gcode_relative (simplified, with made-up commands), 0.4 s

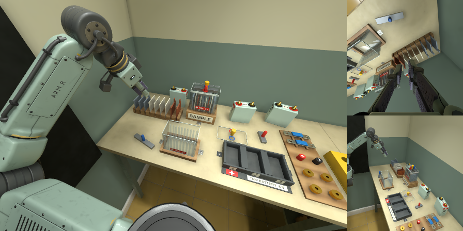R 663 97 244, 45 -25 -86, 73 65 19, 16. Base. Head -2 42. Camera 240 -3 497, 74 -3 -67, -3 -100 0

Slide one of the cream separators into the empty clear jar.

G91 G1 X47.2 Y-0.4 Z-21.1 A21.9 B-2.2 C-36.2 S15.6
